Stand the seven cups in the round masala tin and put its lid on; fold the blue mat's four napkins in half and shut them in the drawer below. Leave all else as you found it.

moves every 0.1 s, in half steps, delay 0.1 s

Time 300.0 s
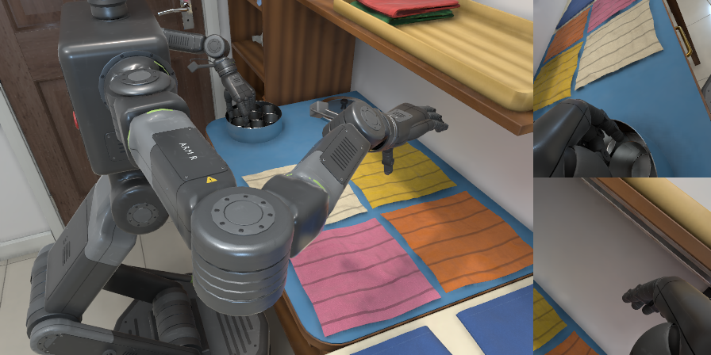C538 R561613418539586532566450556096t515488623i521606624m504606625r487607622l472604602e489576320 L470661537500600500436500577038t515490624i515417625m506457574r490460566l478461559e382601569

L511470505500494500500
L522476509500488500500l501500500
L537482516500480500500
L550490521500474500500
L557494524500472500500
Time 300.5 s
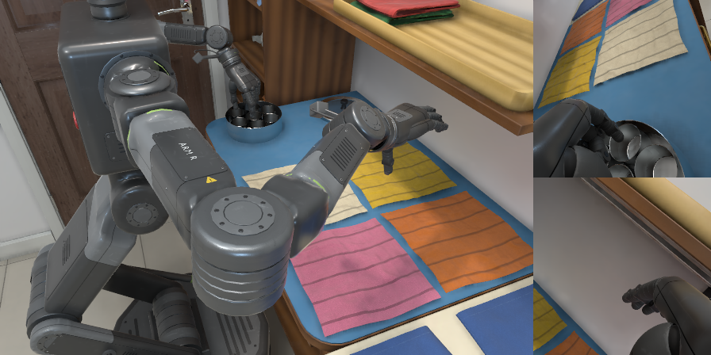C538 R560613418539586532566450556096t515488623i521606624m504606625r487607622l472604602e489576320 L477656540500600500426500567038t515490624i515417625m506457574r490460566l479461559e386603570

L563496527500470500500
L564498528500468500500
L563498527500466500500
L561498526500466500500
L563498527501468498500
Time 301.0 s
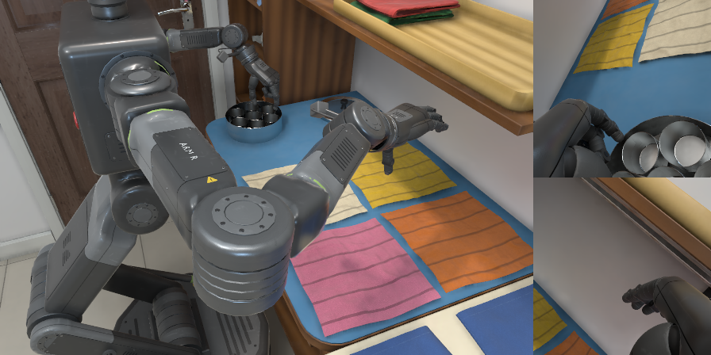C538 R561613418539586532566450556096t515488623i521606624m504606625r487607622l472604602e489576320 L494655547500600500409500542038t515490624i515417625m506457574r490460566l479461559e397614568

L563496527501468498500
L563496527501468498500
L565498526500468500500
L567498526500470500500
L571498528503472499500
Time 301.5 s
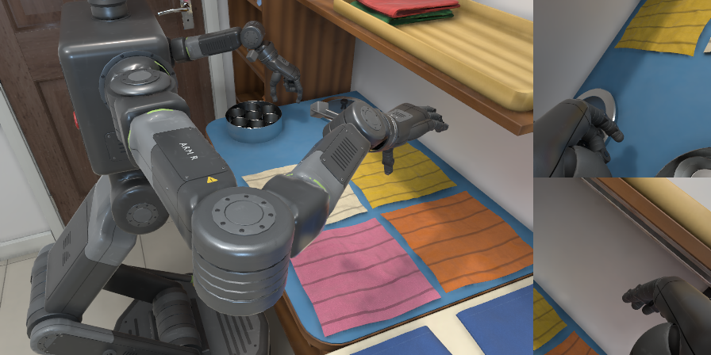C538 R561613418539586532566450556096t515488623i521606624m504606625r487607622l472604602e489576320 L512655554500600499401500513038t515490624i515417625m506457574r490460566l479461559e413621564

L576500530503476499500
L580502532500478500500
L582502533500480500500
L582502531501480498500
L582500531501480498500
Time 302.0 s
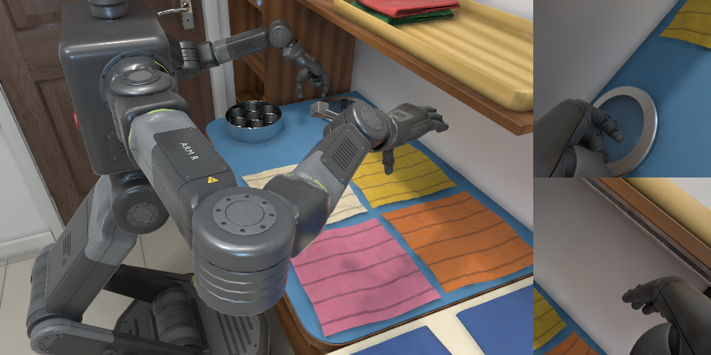C538 R561613418539586532566450556096t515488623i521606624m504606625r487607622l472604602e489576320 L534655563500600499400500492038t515490624i515417625m506457574r490460566l479461559e434624558

L582502533503482499500
L582500533503482499500
L571502528501484498500
L558500523501486498500
L539500517503490499500
